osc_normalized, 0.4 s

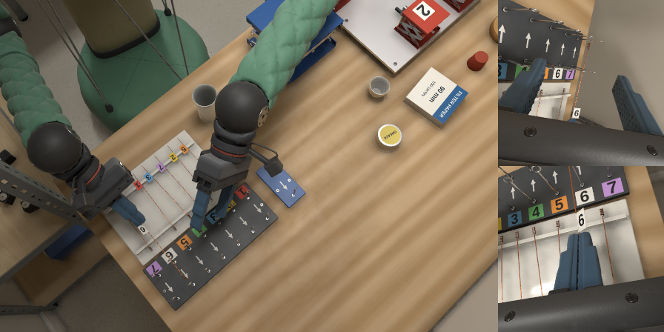R 739 -202 865, 67 23 -70, 19 -97 -14, 0. L 822 -78 933, 50 -64 -58, 12 -62 78, 70. Camera 994 -89 1734, -26 14 -96, 51 86 -1

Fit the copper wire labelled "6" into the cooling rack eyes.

[0.049, 0.010, -0.002, 0.000, 0.000, 0.000, 0.97, 0.000, -0.001, 0.000, 0.000, 0.000, 0.000, -0.28]
